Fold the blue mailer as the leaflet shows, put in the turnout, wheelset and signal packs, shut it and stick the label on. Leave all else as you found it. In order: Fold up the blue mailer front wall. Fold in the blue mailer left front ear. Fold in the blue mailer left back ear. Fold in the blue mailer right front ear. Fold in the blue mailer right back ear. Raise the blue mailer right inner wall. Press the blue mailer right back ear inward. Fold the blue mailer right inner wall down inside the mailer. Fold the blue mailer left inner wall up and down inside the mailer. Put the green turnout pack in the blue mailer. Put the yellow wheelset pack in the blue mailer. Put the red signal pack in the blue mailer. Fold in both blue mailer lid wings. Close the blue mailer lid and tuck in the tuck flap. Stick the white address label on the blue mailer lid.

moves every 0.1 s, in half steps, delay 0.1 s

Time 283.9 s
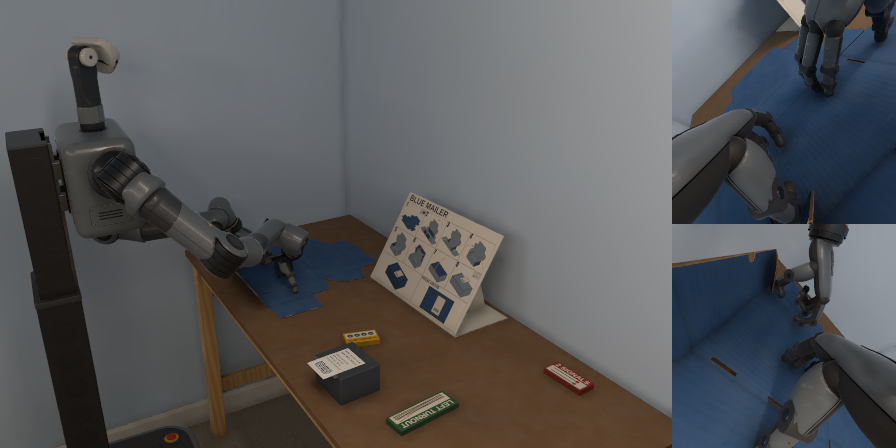C522 R456736709512599510459496591096t517487621i529603624m506607625r482607621e429665606 L426736740495600498405495469028t518484607i527423609m506456575r487460567e318691722

Rt504505501 L503490523t499501500e498496524
L500478540e497494535
L488472544
L476470538t500501500
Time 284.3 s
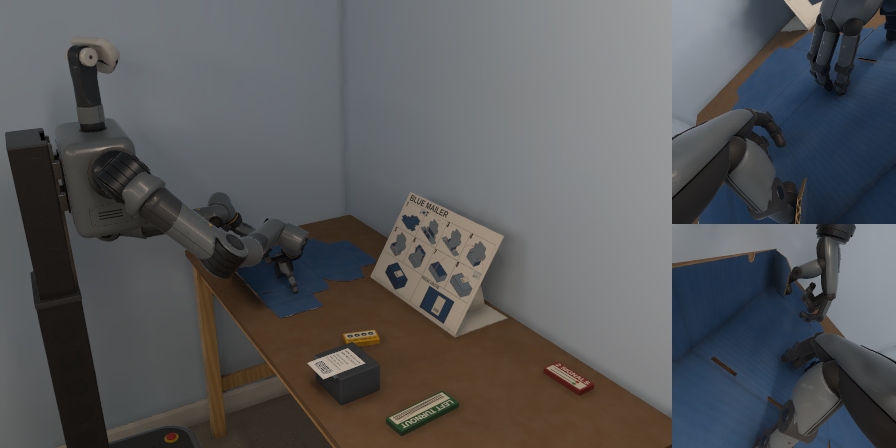C522 R457736709512599510459496591096t517487621i529603624m506607625r482607621e429665606 L426733746495600498405495469029t517485608i527423609m506456575r487460567e318690726

Rm500500499 L468466527
L467464526500504500500t501500500
L488466547505514496500t500499500
L515470569509526496500
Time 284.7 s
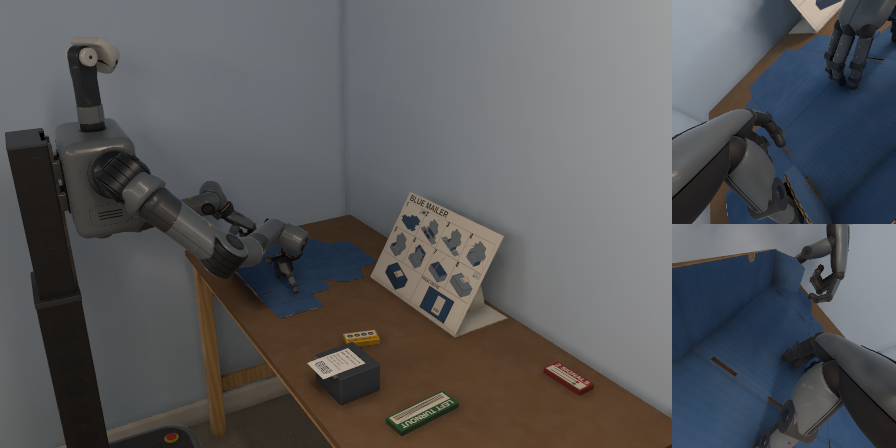C522 R456736709512599510459496591096t517487621i529603624m506607624r482607621e429665606 L418725752496600499404496471029t518485608i527423609m506456575r487460567e312689729

Rt505504501 L533480573511534494500
Rm500500501 L538494566510534493500
L540506555508534491500
L542514548508534491500
